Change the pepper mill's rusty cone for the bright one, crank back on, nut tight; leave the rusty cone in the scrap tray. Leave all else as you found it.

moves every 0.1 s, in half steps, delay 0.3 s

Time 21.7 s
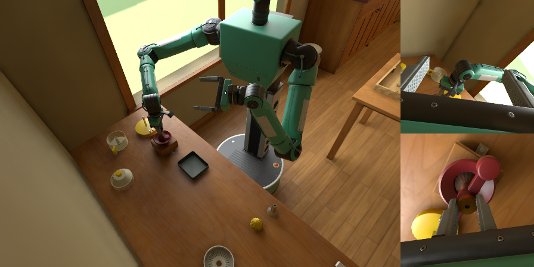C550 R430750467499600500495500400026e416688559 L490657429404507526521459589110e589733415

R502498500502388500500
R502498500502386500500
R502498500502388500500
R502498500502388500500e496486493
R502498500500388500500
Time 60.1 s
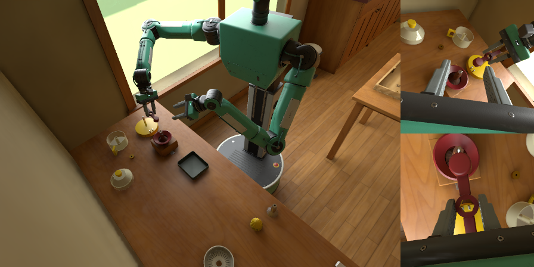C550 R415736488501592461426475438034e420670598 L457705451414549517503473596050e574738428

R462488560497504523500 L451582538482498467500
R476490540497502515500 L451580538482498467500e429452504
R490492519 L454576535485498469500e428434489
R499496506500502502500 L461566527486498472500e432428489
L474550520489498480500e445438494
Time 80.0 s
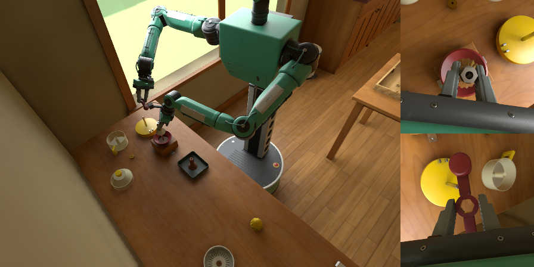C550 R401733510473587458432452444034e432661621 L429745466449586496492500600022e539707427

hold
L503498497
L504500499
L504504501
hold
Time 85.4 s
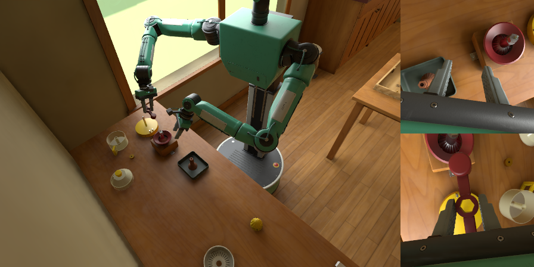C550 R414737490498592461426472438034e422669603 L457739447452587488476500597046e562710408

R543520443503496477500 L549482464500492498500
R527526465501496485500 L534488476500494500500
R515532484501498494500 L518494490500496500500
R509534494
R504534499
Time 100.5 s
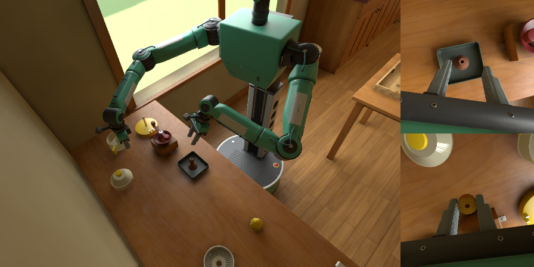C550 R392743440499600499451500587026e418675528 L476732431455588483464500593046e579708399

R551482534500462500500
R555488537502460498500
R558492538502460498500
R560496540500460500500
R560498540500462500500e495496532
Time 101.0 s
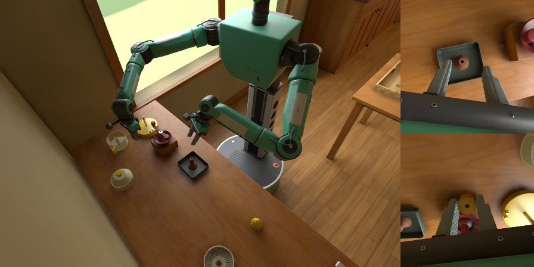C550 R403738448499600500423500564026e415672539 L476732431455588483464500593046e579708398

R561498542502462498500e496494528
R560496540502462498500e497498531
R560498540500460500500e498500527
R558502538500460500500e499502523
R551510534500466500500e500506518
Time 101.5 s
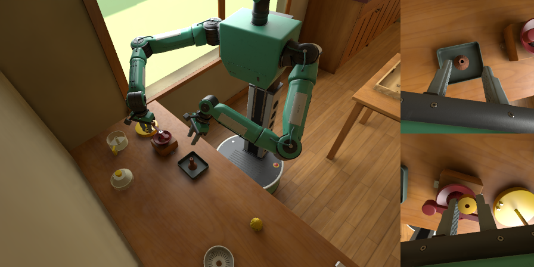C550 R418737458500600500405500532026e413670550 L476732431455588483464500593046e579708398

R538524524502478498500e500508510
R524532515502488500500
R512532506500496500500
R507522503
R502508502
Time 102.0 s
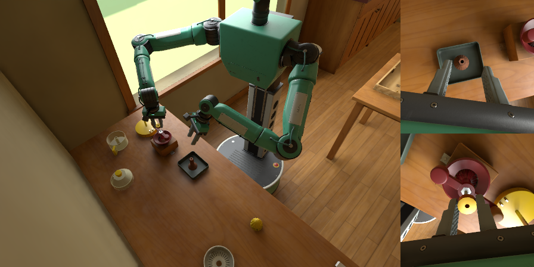C550 R430741467500600500400500504026e412671557 L476732431455588483464500593046e579708398

hold
hold
hold
hold
hold
R502500498
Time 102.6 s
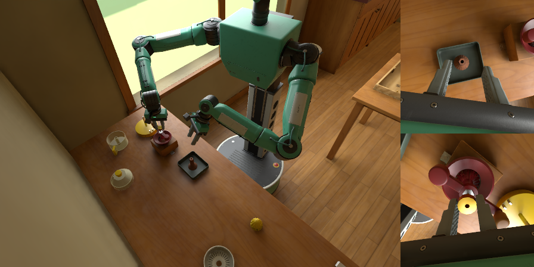C550 R430745467500600500400500504026e413673557 L476732431455588483464500593046e579708398

R501500496
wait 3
R502500502
R502502502
R502504502
R504504501
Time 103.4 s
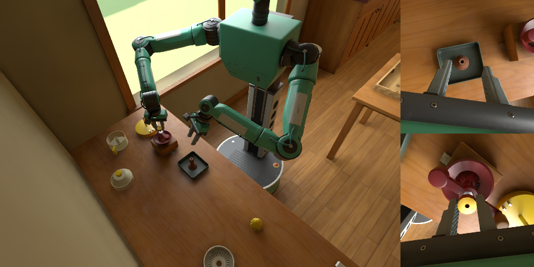C550 R430746467500600500400500504026e413673556 L476732431455588483464500593046e579708398

R505502503
R503500503
hold
R500500500
R502498500
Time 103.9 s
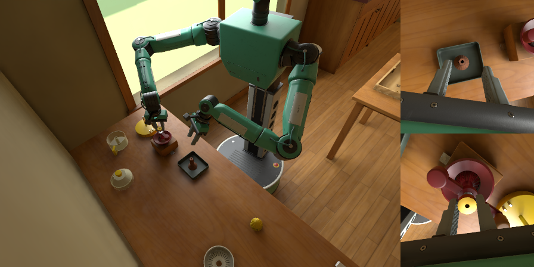C550 R430747467499600500400499504026e413674557 L476732431455588483464500593046e579708399

R503498497
R504500499
R504504501
hold
hold
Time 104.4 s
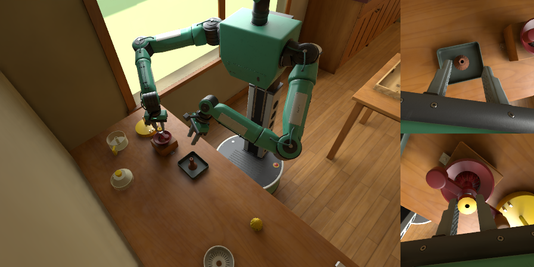C550 R430748467500600500400500504026e413674557 L476732431455588483464500593046e579708398

hold
R502500502
R502504502
R502504502
R504504499500506500500
R504502501500544500500
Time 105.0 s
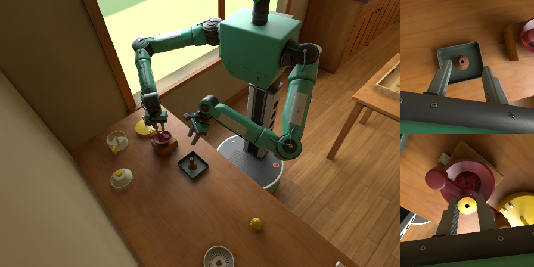C550 R430749467500600500400500504026e413674557 L476732431455588483464500593046e579708398

R504502501500586500500
R504502501500608500500e502510498
R504502501500614500500
R504502501500612500500
R504502501500612500500e502510498
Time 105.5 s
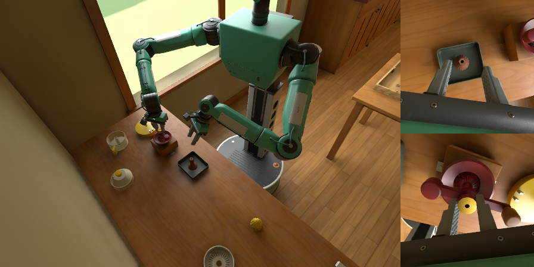C550 R430749467500600500410500543026e413676557 L476732431455588483464500593046e579708399

R504502501500614500500
R504502501500612502500
R504502501500612502500
R504502501500614500500e503510493
R504502501500614500500
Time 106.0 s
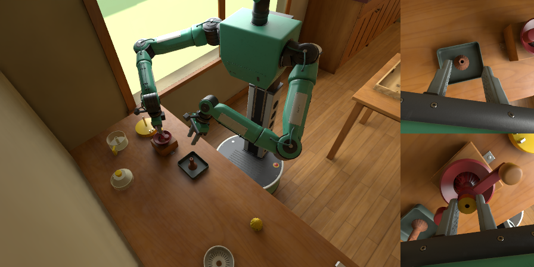C550 R430749467500600500490500599026e413678557 L476732431455588483464500593046e579708398

R504502501500612500500
R504502501500612500500
R504502501500612500500e503512495
R504502501500612502500
R504502501500612502500
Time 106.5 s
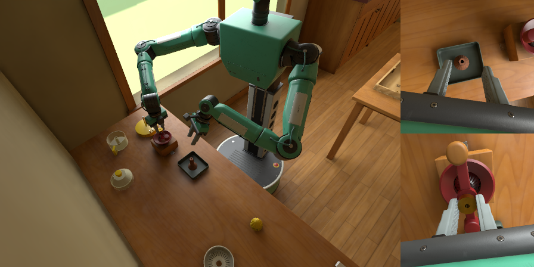C550 R430749467500600500579500561026e414681558 L476732431455588483464500593046e579708399

R504502501498614500500e503514497
R504502501498614500500
R504502501500612502500
R504502501500612502500e503514495
R504502501500612500500
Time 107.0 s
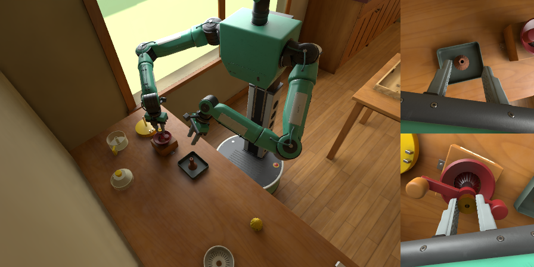C550 R430749467500600500593500464026e414684558 L476732431455588483464500593046e579708399

R504502501500612500500
R504502501500612500500e504514499
R504502501500614500500
R504502501500614502500
R504502501500614502500e505516495
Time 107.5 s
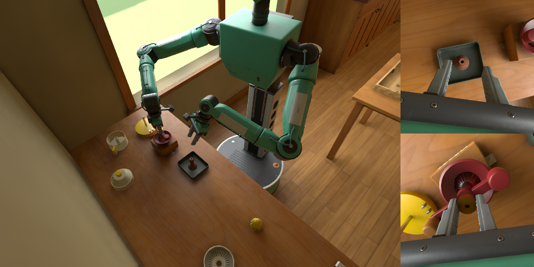C550 R430749467500600500519500402026e415687559 L476732431455588483464500593046e579708398

R504502501500612500500
R504502501498604500500
R504502501500568500500
hold
hold
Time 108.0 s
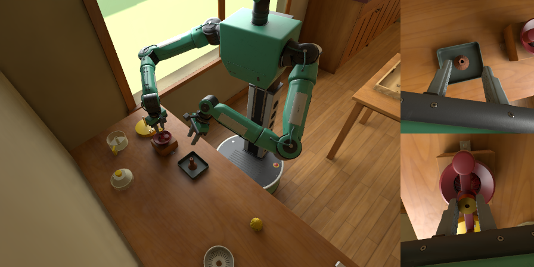C550 R430749467500600500433500426026e416690559 L476732431455588483464500593046e579708399

hold
R504502501500500500512
hold
hold
hold
R502498500500476500500e497492495
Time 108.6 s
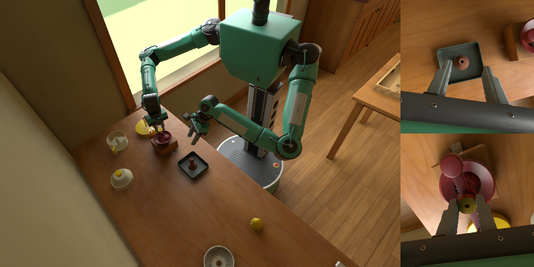C550 R430750467500600500414500449027e417692559 L476732431455588483464500593046e579708399

R502498500500434500500
R502498500500402500500
R504496501500392500500
R504498501500390500500e496484493
R504498501500390500500
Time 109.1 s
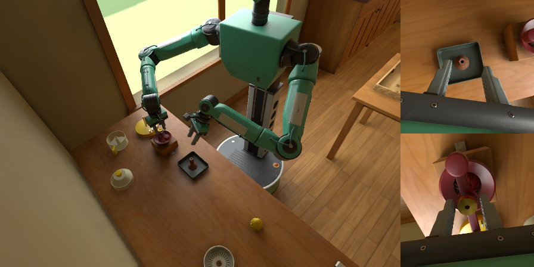C550 R430750467500600500427500431038e416691559 L476732431455588483464500593046e579708398

R502496500500392500500
R502498500500390500500
R502498500500390500500e496486493
R502498502500390500500
R502496500500390500500
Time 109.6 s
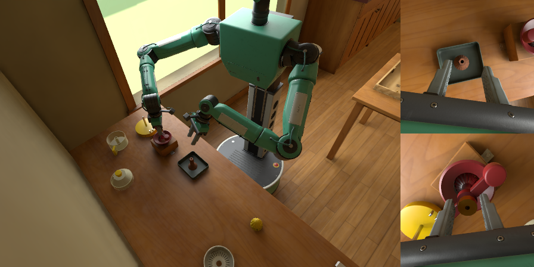C550 R430750467500600500518500402038e415687559 L476732431455588483464500593046e579708399

R504496499502392500500
R504498501502392500500e497488488
R504498501500390500500
R502496500500388500500
R502498502500390500500
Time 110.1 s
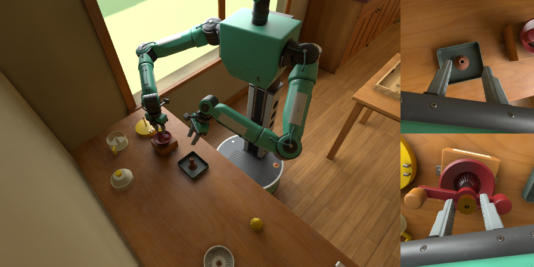C550 R430750467500600500589500454038e415684558 L476732431455588483464500593046e579708399

R502498502500390500500e498488490
R502498500500390500500
R502496500500390500500
R504498501500392500500
R504498501500390500500e498488492
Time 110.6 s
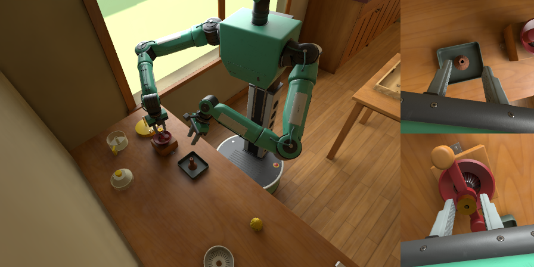C550 R430750467500600500581500559038e414681558 L476732431455588483464500593046e579708399

R502498500500390500500
R502496500500390500500
R504498501500390500500
R504496499500390500500
R502496500500390500500e498490492
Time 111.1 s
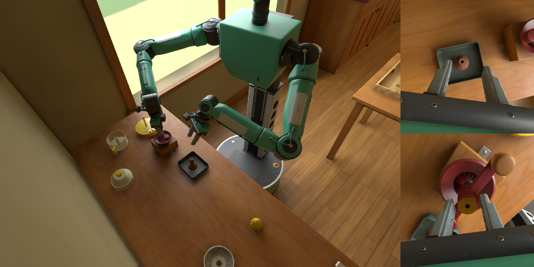C550 R430750467500600500494500600038e413678557 L476732431455588483464500593046e579708399

R502498502500414500500
R502498502500456500500
hold
hold
R502498500500502500477
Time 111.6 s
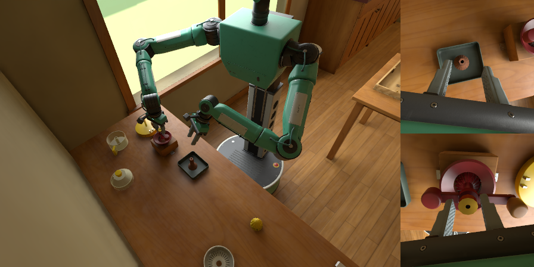C550 R430750467500600500415500553038e413676557 L476732431455588483464500593046e579708399

hold
R504498501
hold
hold
hold
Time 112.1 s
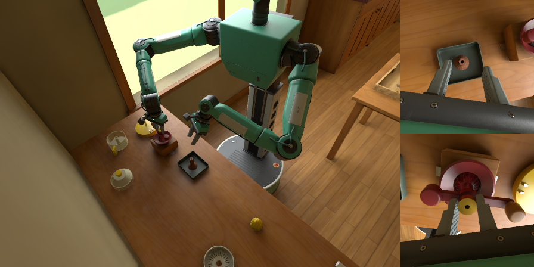C550 R430750467500600500413500549026e413676557 L476732431455588483464500593046e579708398

R504498501500544500500
R504498501500590500500e501506496
R504498501500610500500
R504498501500610502500
R506498501500610502500
R506498499500610500500e502508498
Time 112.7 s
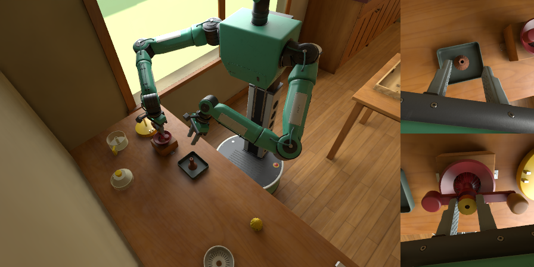C550 R430750467500600500432500573026e413677557 L476732431455588483464500593046e579708398

R506498499500610500500
R506498499500610500500
R506498499500610500500
R506498499500610502500e501508496
R506498499498610502500
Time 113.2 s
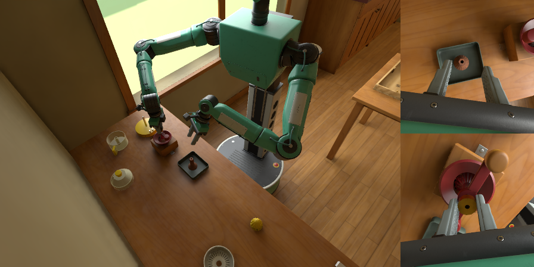C550 R430750467500600500526500597026e414679557 L476732431455588483464500593046e579708398

R506498499498610500500
R504498499498610500500
R504498499498610500500e503510495
R504498499498610500500
R504498499498610502500
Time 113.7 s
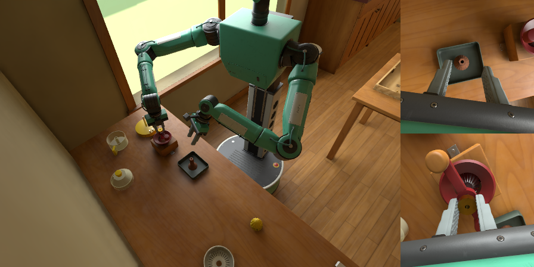C550 R430750467500600500595500530026e414682558 L476732431455588483464500593046e579708398

R504498499498610502500e503512495
R504498499498610500500
R504498499500610500500
R504498499500610502500
R504498499498610502500e503510495
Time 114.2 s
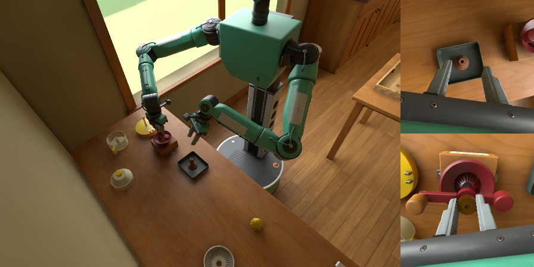C550 R430750467500600500576500435026e415685558 L476732431455588483464500593046e579708398

R504498499498610500500
R504498499500610500500
R504498499500608500500
R504498499498610502500e503512497
R504498499498602502500
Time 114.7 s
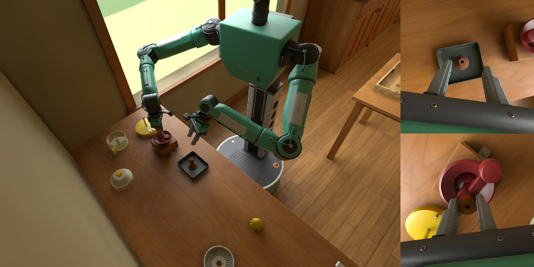C550 R430750467500600500485500401026e416688559 L476732431455588483464500593046e579708398

R504498499498564500500
R504498499500526500500
hold
hold
R504498501498498500512
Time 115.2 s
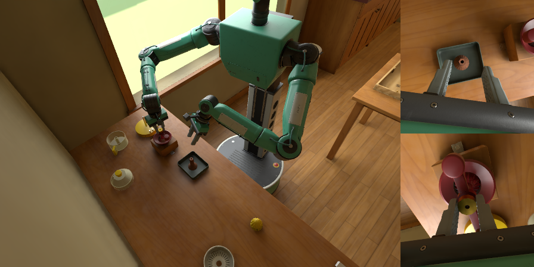C550 R430750467500600500415500447026e417691559 L476732431455588483464500593046e579708398

hold
hold
hold
R502498500500492500500
R502498500500456500500
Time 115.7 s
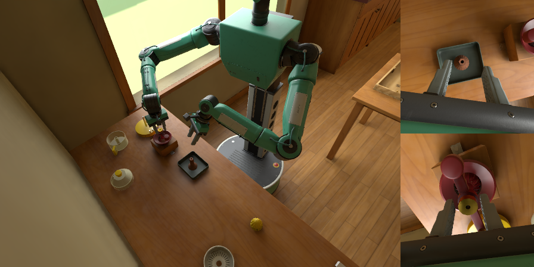C550 R430750467500600500414500449038e417692559 L476732431455588483464500593046e579708398

R502498500500416500500
R502498502502394500500e494482493
R502498502502390500500
R502496502500390500500
R504498501500390500500
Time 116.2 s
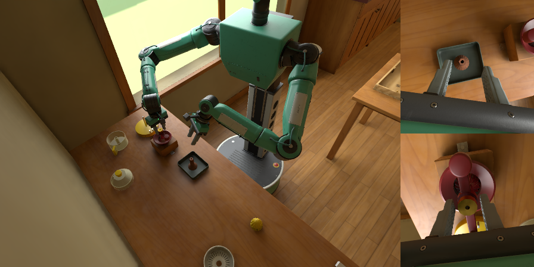C550 R430750467500600499434500425038e416691559 L476732431455588483464500593046e579708398

R504498501500390500500e496486493
R502498500500392500500
R502496500500392500500
R504498499502390500500
R502496502502388500500e496486493
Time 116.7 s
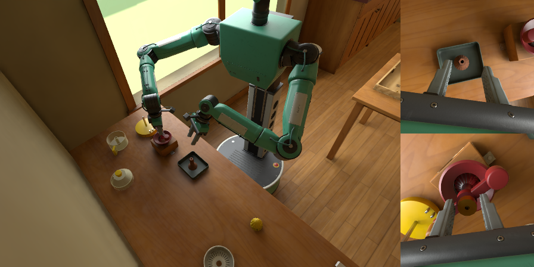C550 R430750467500600500528500404038e415687559 L476732431455588483464500593046e579708398

R502496502500390500500
R502498502500390500500
R502498500500390500500
R502498500500390500500e498486490
R504498501500392500500
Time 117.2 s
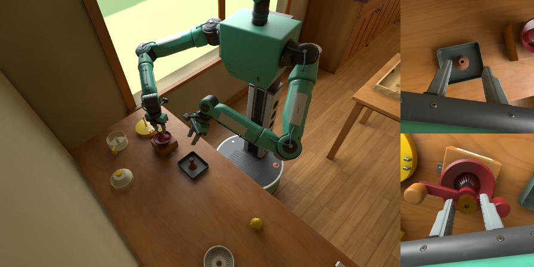C550 R430750467500600500596500473038e414683558 L476732431455588483464500593046e579708398

R504496501500392500500
R504498501500390500500
R502498500500390500500
R502498500500390500500e498488490
R502496500500390500500
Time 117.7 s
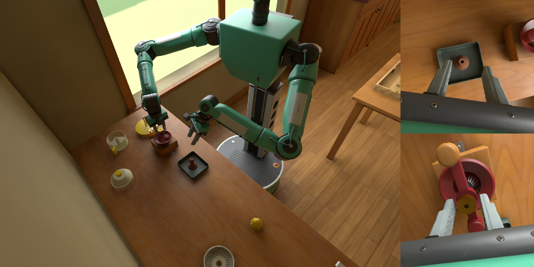C550 R430750467500600500581500558038e414681558 L476732431455588483464500593046e579708399

R502496500500390500500
R502498502500390500500
R502498502500390500500e498488492
R504496501500392500500
R504496499500398500500
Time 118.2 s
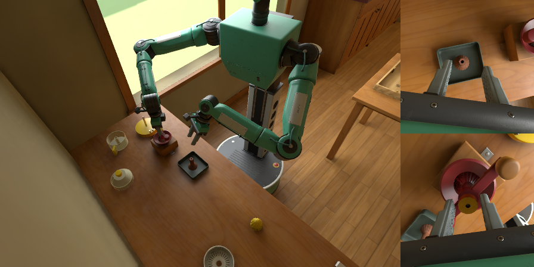C550 R430750467500600500484500599038e413678557 L476732431455588483464500593046e579708398

R502498500500434502500
hold
R504498501500496500500
R504498501500500500477
hold
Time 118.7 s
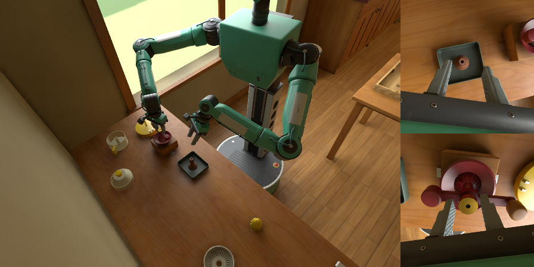C550 R430750467500600500414500551038e413676556 L476732431455588483464500593046e579708398

hold
hold
hold
hold
R504498499500546500500
R504498499500590500500
